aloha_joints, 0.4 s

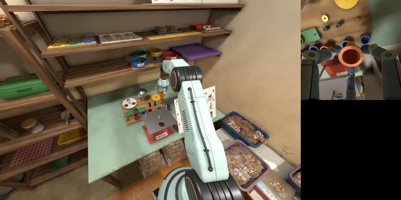R joints 18 51 58 2 68 117, 621 -201 1005, -1 1 -100, -72 -70 0, 48, tips 0 -31 146, 28 16 146, -28 17 146. Torso joints 320. Base. Head -24 44. Camera 43 176 1576, 65 -30 -70, -41 -91 0
[0.316, 0.888, 1.007, 0.029, 1.188, 2.045, 0.34, 0.000, -0.031, 0.146, 0.028, 0.016, 0.146, -0.028, 0.017, 0.146, 0.320, 0.000, 0.000, 0.000, -0.425, 0.769]

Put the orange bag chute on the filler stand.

[0.288, 0.635, 1.306, 0.031, 1.168, 2.006, 0.23, 0.000, -0.017, 0.141, 0.011, 0.007, 0.139, -0.011, 0.006, 0.139, 0.320, 0.000, 0.000, 0.000, -0.423, 0.769]
